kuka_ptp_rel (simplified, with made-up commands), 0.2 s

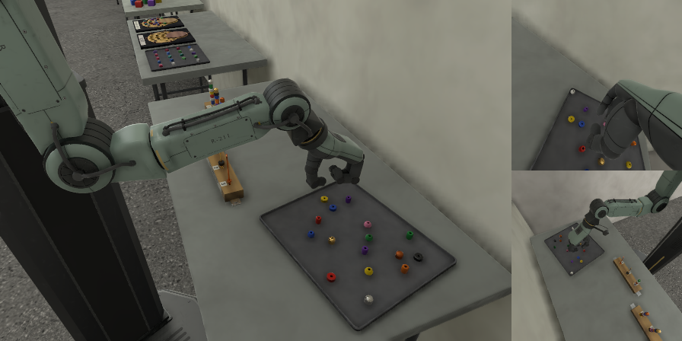R joints -59 1 102 4 -67 -7, 309 454 94, 0 0 -100, 41 91 0, 10, tips 22 35 129, 23 78 131, 8 52 89, -13 48 80. Torso joints 772. Base. Camera 635 -65 594, -59 53 -61, 69 73 -3

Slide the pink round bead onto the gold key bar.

PTP_REL {A1 4.05, A2 4.07, A3 -7.67, A4 2.87, A5 3.21, A6 -4.78}
GRIP(10.6)
